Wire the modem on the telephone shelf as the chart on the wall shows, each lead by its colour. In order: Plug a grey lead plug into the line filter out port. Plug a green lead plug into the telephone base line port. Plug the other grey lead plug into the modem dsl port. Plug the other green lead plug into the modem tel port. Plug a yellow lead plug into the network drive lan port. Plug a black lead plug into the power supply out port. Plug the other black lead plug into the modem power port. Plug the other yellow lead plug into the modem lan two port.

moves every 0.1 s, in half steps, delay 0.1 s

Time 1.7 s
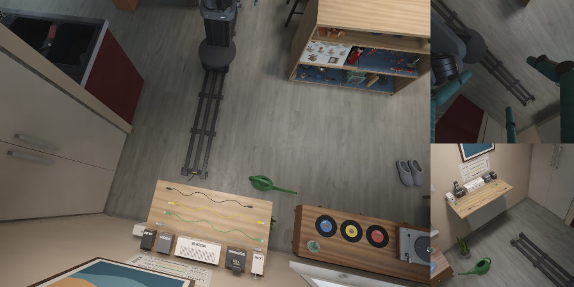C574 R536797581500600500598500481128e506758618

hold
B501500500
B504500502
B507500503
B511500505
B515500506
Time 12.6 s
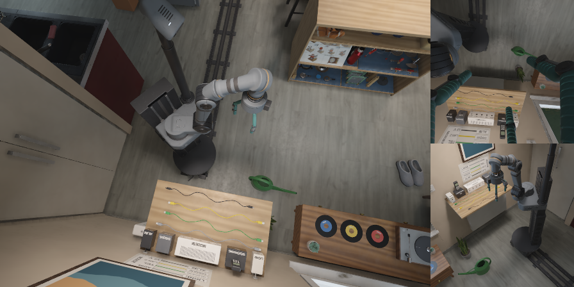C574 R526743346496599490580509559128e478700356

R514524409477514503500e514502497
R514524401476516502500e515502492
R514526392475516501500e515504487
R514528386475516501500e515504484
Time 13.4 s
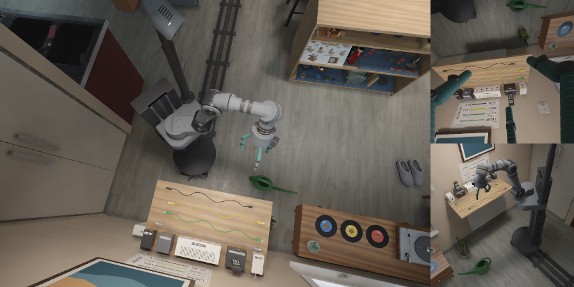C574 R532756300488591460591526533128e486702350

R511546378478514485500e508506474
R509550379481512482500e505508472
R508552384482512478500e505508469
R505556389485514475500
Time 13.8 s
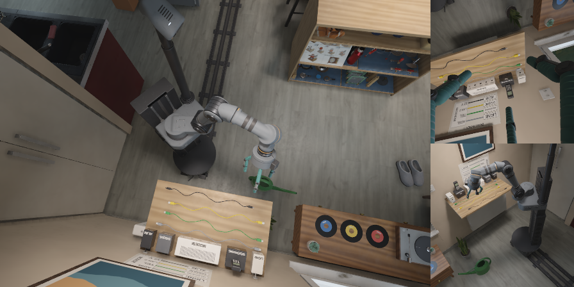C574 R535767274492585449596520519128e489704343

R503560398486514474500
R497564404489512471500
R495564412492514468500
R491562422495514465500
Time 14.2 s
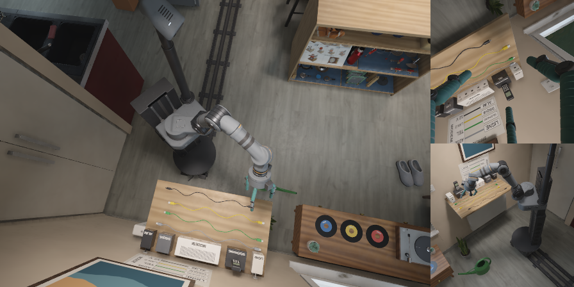C574 R535781253502582443600502506128e490707334

R488560431497516462500
R484556438497516462500
R481552444499516460500
R482548452499516460500
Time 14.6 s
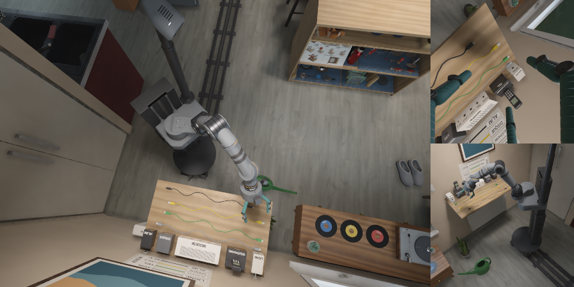C574 R532793238516579440597476494128e489709325

R478542460500518462500
R476534467500518462500
R475528471502516463500
R475526477502516466500
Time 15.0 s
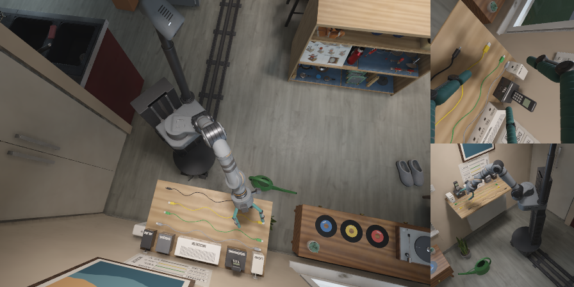C574 R527802229529573438584450481128e485712318

R475520477500514467500
R477516484501514470500e481512477
R477512487502512472500e480512481
R481508491501510476500
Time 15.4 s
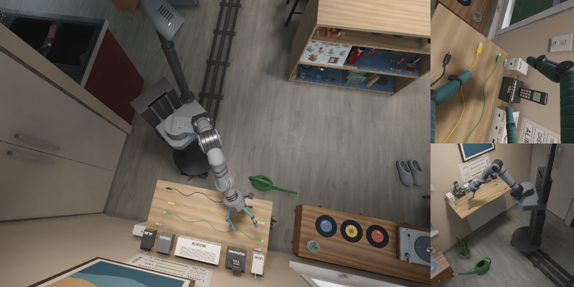C574 R522806225538566435568432471128e481715312

R480506492502510480500
R483504492502508483500
R486502495501506487500
R490502496500504492500
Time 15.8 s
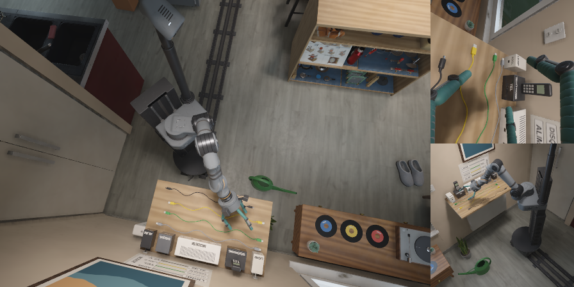C574 R518807223543560433555424466128e477716309

R496502499500504494500
R497502500
hold
hold
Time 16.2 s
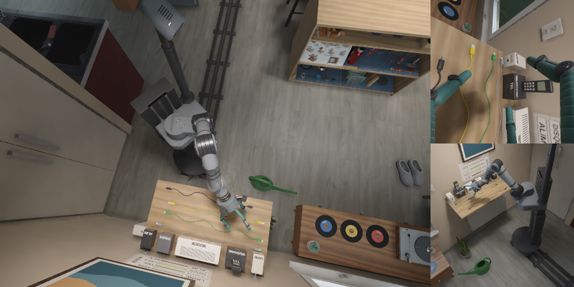C574 R517807223543559432551422465128e477717308

R500500500500500500460
R500502497500498497460
R500506494500496497460
R498512487501494496460
R498514482500494494460
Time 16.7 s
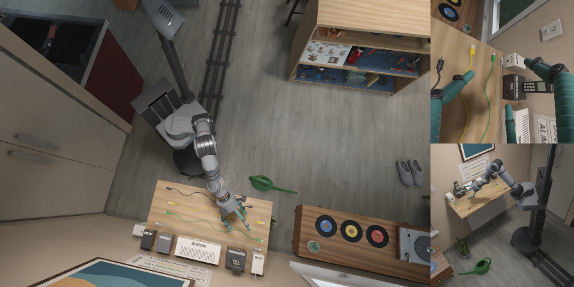C574 R517808222545558433551421466114e476717307

R496522475501492493460
R496524472503490491460
R493530466502488489460
R495532465502488489460
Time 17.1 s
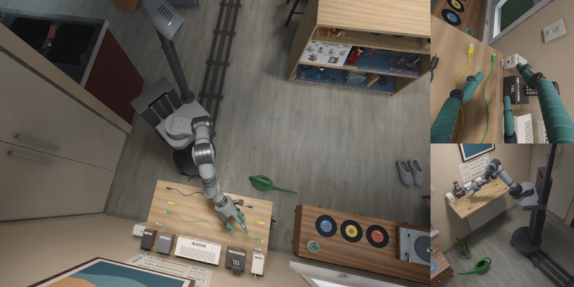C574 R517812217552557436549419468078e473721297

R493532463502488489460
R493532463503488491460
R493532463503488491465
R495532465503490491500
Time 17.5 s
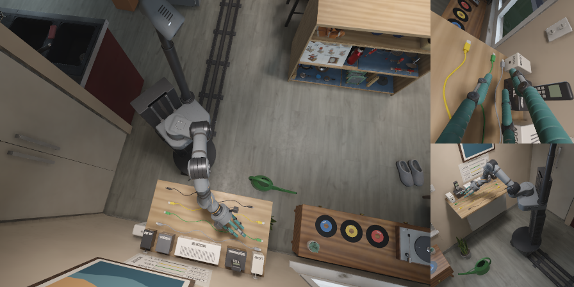C574 R516819209561554442546416470042e467729284

R493530466503490491500
R496528469501492493500
R496524472503494494500
R498522476501494496500
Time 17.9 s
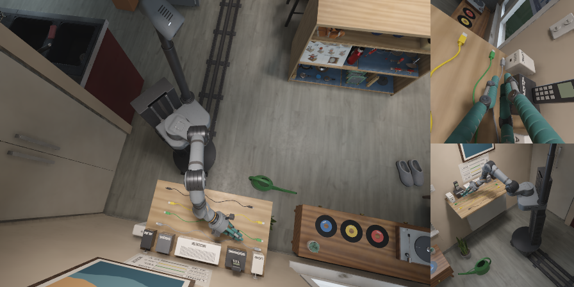C574 R515825202568551448543414472016e462738272

R497518480501496496500
R500516483
R500514486500498497500
R501512490
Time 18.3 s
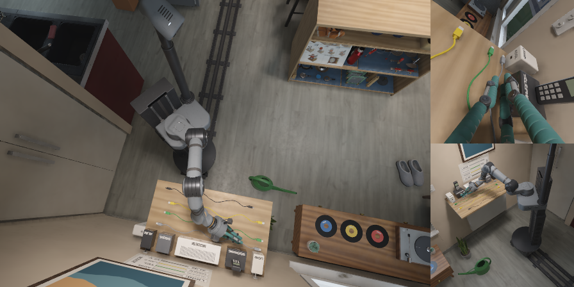C574 R515830198571550451541413472016e460743267

R500506492
R501504496
R501502499
hold
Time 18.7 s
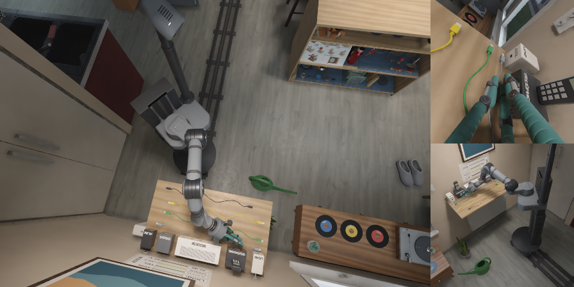C574 R515831196572549451541413472016e459746265

hold
hold
R503502497
R508504494
R515508490
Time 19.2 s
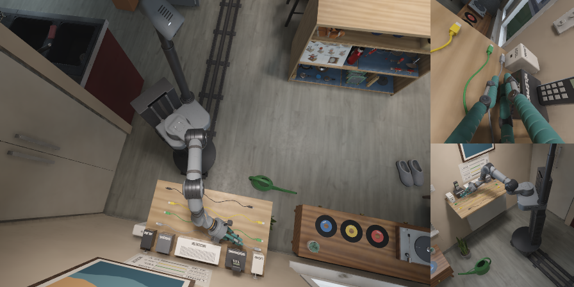C574 R515831196572549451541413472016e460746265

R518512487
R517516488
R508518491500500500500
R504518496
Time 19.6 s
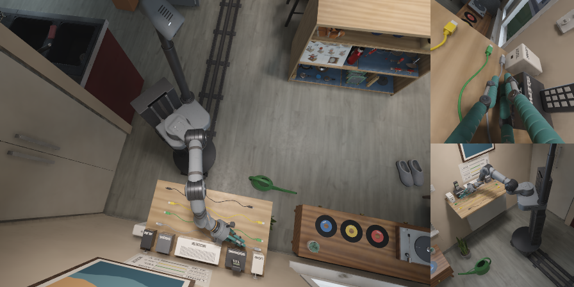C574 R519834193572549451541413472016e462749263

R501516499
R501510501
R501508501500500500484
R500506500
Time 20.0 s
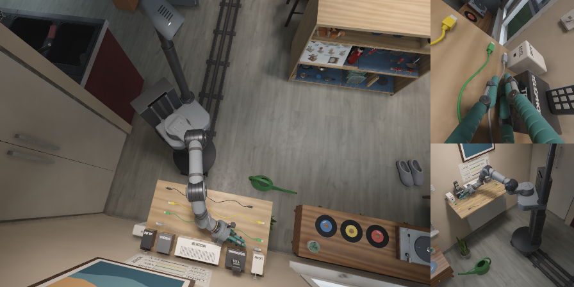C574 R519837193572549452541413472016e462752262

R499506499
hold
R500504500
hold
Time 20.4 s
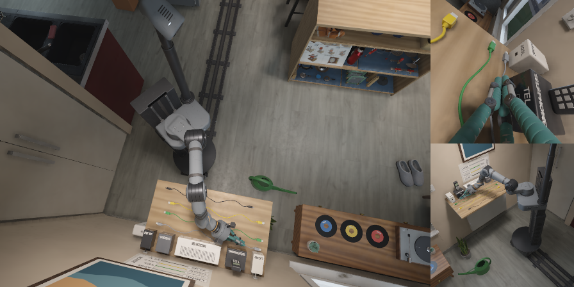C574 R519838193572549452541413472002e462753262

hold
hold
R500502503
R499504504
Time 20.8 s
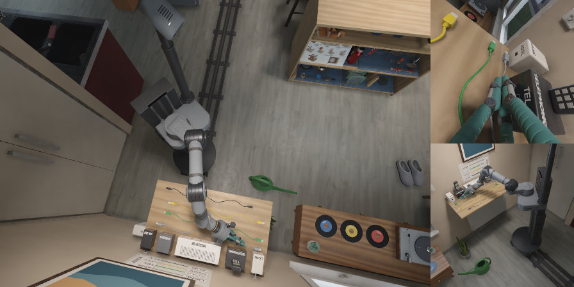C574 R519839193572549451540413472002e462754262

R496504507
R492504514e497500509
R488504519
R484504523503498503500
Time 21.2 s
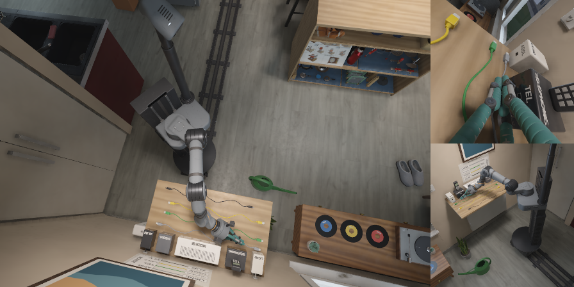C574 R518839194573548451539412473002e462754263

R479504525
R475504523499498499500
R474506525
R475504523504496504500
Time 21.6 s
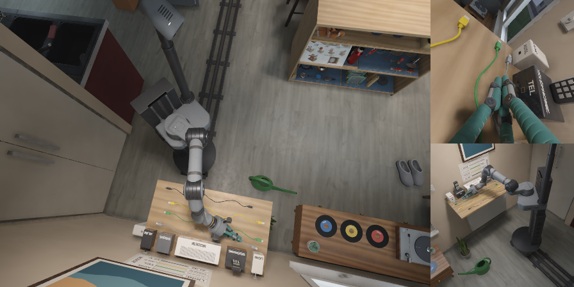C574 R514839199574547451539412474002e459753264

R475504521
R476506516
R482504513501498501500
R485506510
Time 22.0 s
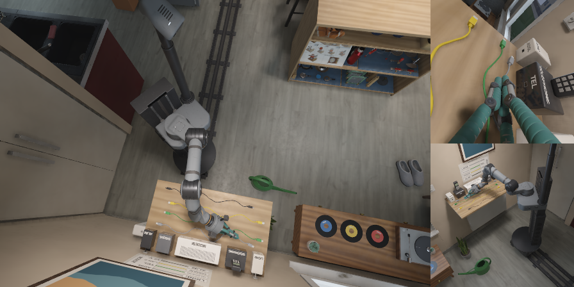C574 R510839202573550454542413473002e456750264

R486506506500498500500
R489506506
hold
hold
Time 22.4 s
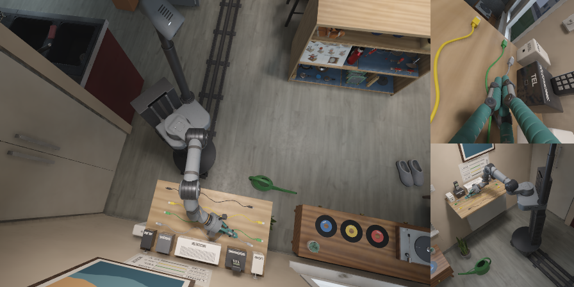C574 R509839203574549454541413475002e455750264

R493506502
hold
R494504500501500501528
R494500500
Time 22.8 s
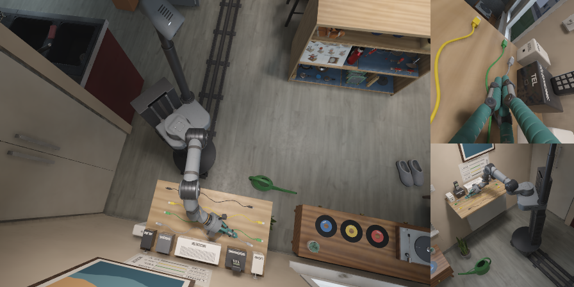C574 R509839203574549454541413474002e454750264

R497496500
R504488496
R514480491
R526476484500498500500
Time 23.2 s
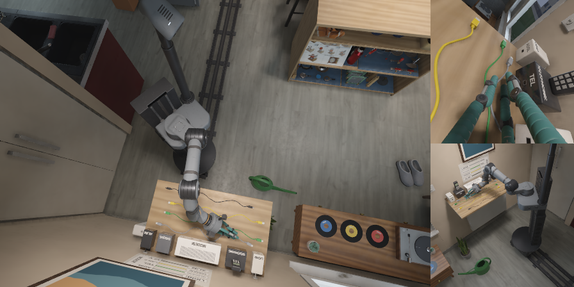C574 R509837203574549454542413474029e455749264

R533476482500496500500
R535478481500496500500
R532482481
R528488485500498500500
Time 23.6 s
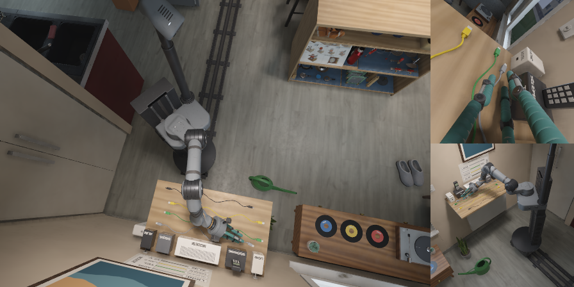C574 R516832199575550456543413474030e458746264

R522492488
R515496492
R508500494
hold
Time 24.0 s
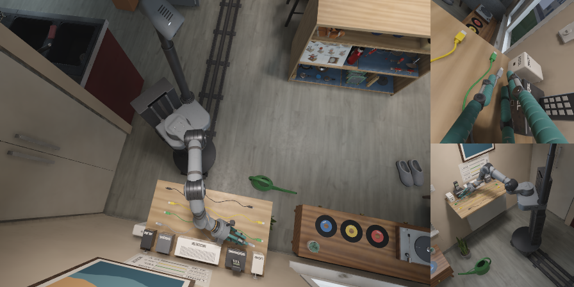C574 R520831197575550457543413474030e461746264

R501500499
hold
hold
hold
R504500498500498500500
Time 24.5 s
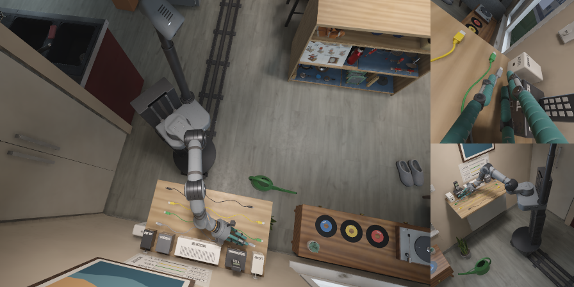C574 R521831197575550457543413475030e461746263

R511500494500496500500
R520502491500494500500
R526504486500494500500
R529506486499492499500
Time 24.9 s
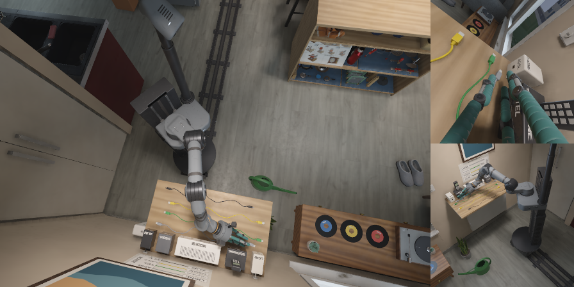C574 R524831195577550460544413476030e462748262

R528508485499494499500
R520514491500496500500
R511518494
R504520498e506522503
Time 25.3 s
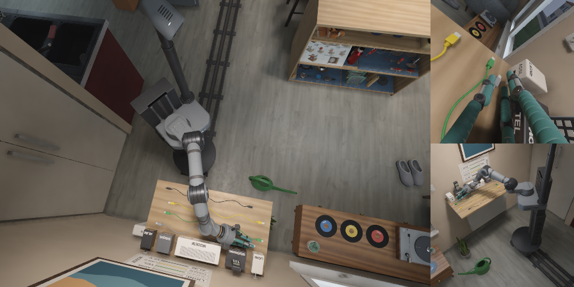C574 R529833193578550463544413478030e464752260

R500516500
R500510500
R499506499500500500470
R500508500
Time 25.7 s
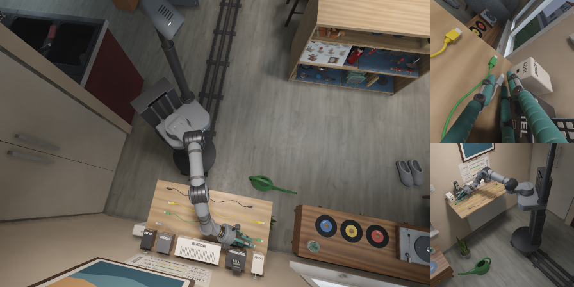C574 R529836193578549463544413478030e465756259

R500508500
hold
R500502500
hold
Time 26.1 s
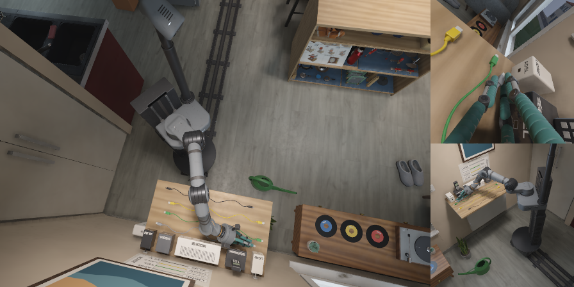C574 R529837193579549463544413478019e465757259

hold
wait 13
R503500500
R504500501
R511498505
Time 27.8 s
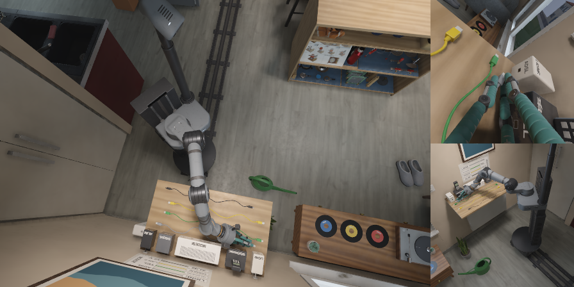C574 R529837193578549463544413478018e465757259

R516498509
R519498515500504500500
R518498522500506500500
R518498528500506500500
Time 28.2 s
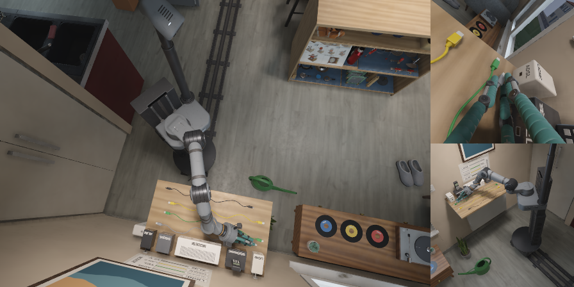C574 R532837195578550462544413477018e467756261

R516500529500506500500
R514500529500506500500
R511500527500506500500
R508500521500504500500
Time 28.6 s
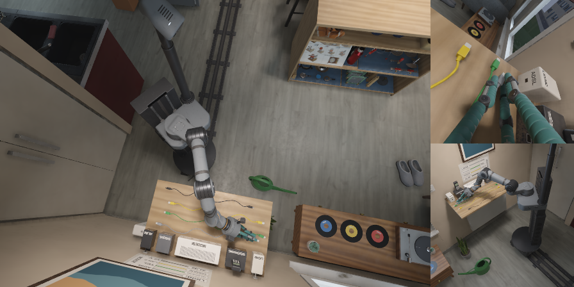C574 R535837201576549458543413475018e472753266

R505500515500504500500
R503500511
R503500508500502500500
hold
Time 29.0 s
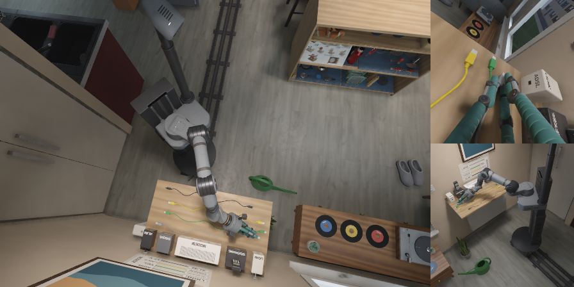C574 R537837205575549456542413474018e474751269

hold
hold
R500500500
hold
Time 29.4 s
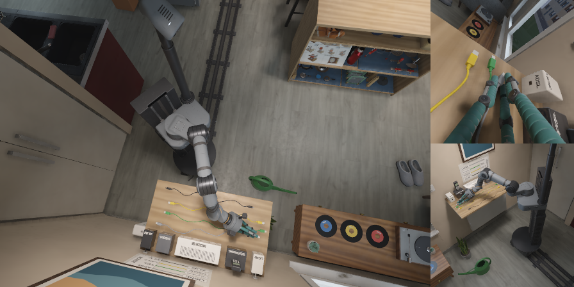C574 R537837205575549455542413474018e474751269

hold
hold
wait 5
R500492500500502500500
R501484501500504500500
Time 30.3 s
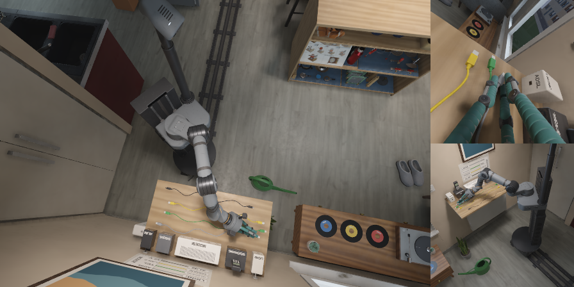C574 R537837205575549456542413474018e474751269

R501480501500510500500
R503480500500516500500
R504482498500524500500
R506486497500530500500
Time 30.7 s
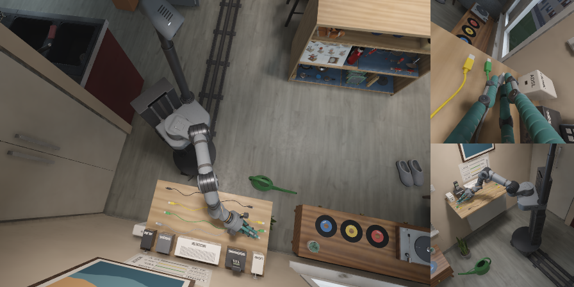C574 R537833205572549450540413471018e476747273

R507488496499534501500
R505490494499536501500
R505492494499538501500
R505494491500540500500e550508561
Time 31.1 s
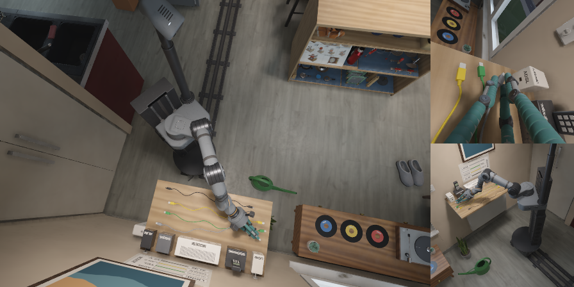C574 R538830204558549435533413463018e485745283

R505496491500540500500e550516558
R505498491499540501500
R507498490499540501500
R507500490500538500500
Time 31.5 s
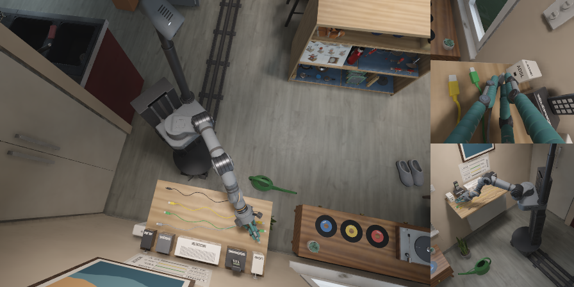C574 R539829202538549422521413455018e495747294

R510500490500538500500
R507502487499538501500
R507504487500536503500
R505504486500534500500
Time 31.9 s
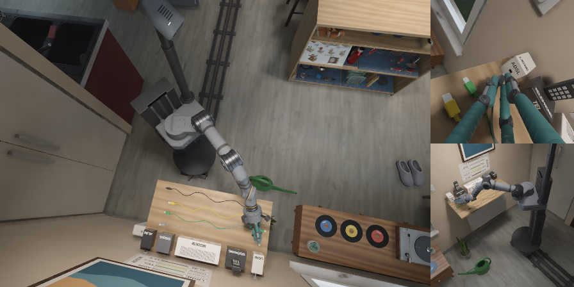C574 R541829200515549414508413451018e505751297

R504504484500530500500
R502502486500526500500
R502502486500522500500
R502502486500520500500
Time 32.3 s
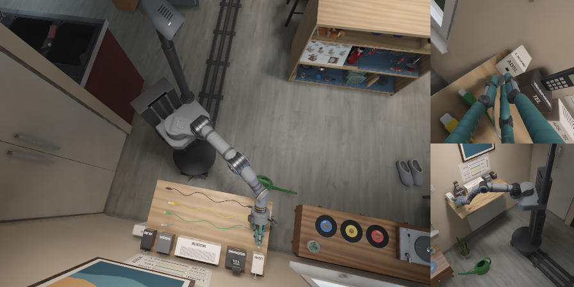C574 R541830197496550413498413450018e513757295

R500502486500516500500
R500504486500512500500
R500502489
R500502492499504499500
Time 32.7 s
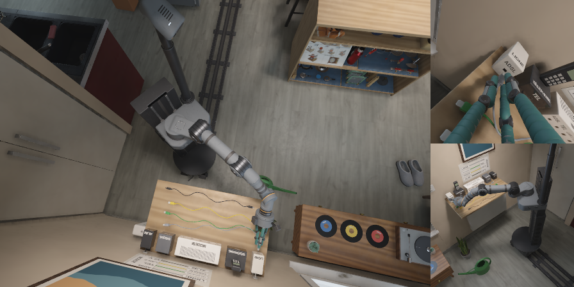C574 R542831194484550415492413451018e515765292

R500500494
R500500497500500500500
hold
hold
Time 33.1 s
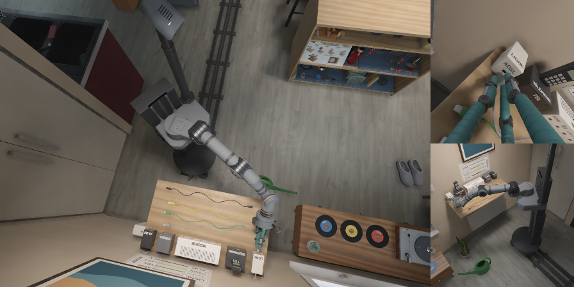C574 R542831193483550415491413451018e515767291

hold
hold
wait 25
R501500496500502500500
R504500493500504500500
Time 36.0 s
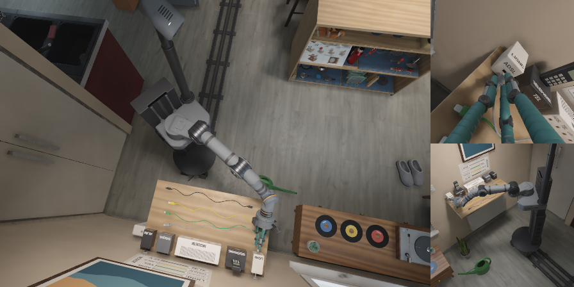C574 R542831193483550415491413451018e515767291

R503500491
R501500490
R498500493
R498500493
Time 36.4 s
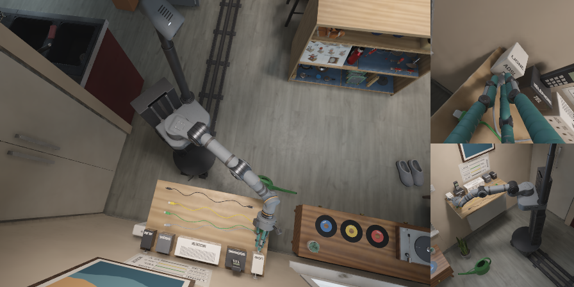C574 R542831191482550415490413451018e515770290

R500498492
R498498490
R498498487
R498498487497500500500
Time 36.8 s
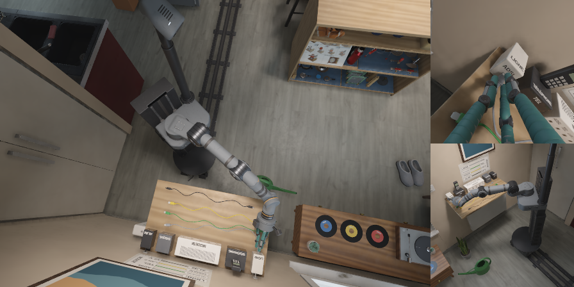C574 R542831190482551416490414450018e515771289

R498498484
R497498483
R497498480
R495496479
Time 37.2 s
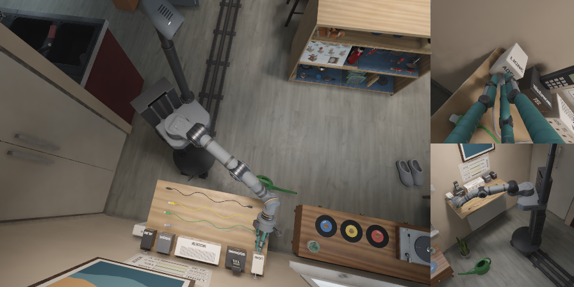C574 R542831189481550416490414451018e514773288

R494496478494500500500
R494496475
R494496472
R491496469494498500500
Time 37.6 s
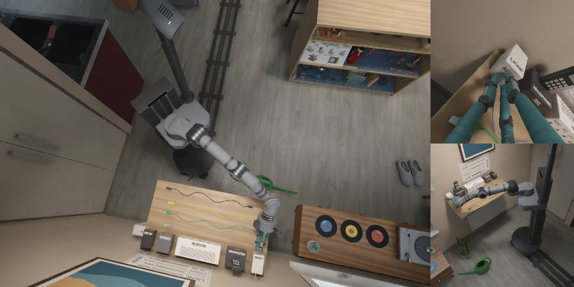C574 R542831189481550416490413451018e514775287

R498504496500500500500
R498502496497500500500
hold
hold
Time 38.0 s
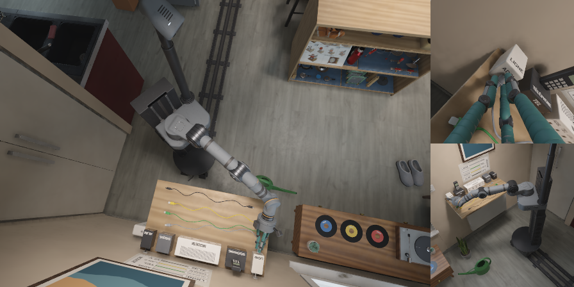C574 R542831189481549415490413452018e514775288

hold
hold
hold
hold
R494500495494500500500
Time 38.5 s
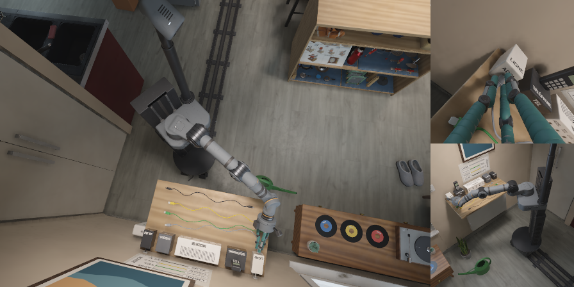C574 R542831189481549415490413452018e514775288

R494502492489500500500
R492502485487498502500
R491498480496492502500
R488494478506490500500
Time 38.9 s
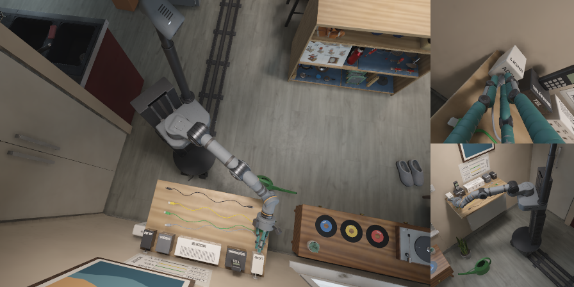C574 R542831189482544412492410457018e515776289

R491492480511494497500
R492492479511502497500
R494490478507508498500
R495492476501512499500
